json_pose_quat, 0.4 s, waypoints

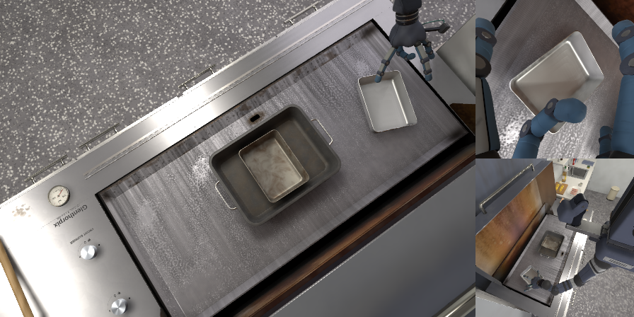R 422 141 257, 64 -7 -77, -12 -99 -2, 150, tips 0 -88 146, 86 0 147, 0 107 134, 21 0 94. Base. Camera 570 -598 1275, -19 13 -97, 56 83 0
{"arm": {"position": [0.422, 0.141, 0.257], "rotation": [0.013, 0.938, -0.059, 0.341], "gripper": 0.150, "thumb": [0.000, -0.088, 0.146], "index": [0.086, 0.000, 0.147], "middle": [0.000, 0.107, 0.134], "ring": [0.021, 0.000, 0.094]}, "base": [0.000, 0.000, 0.000]}

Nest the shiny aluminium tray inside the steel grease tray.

{"arm": {"position": [0.445, 0.092, 0.249], "rotation": [0.065, 0.922, -0.179, 0.336], "thumb": [0.000, -0.089, 0.146]}}
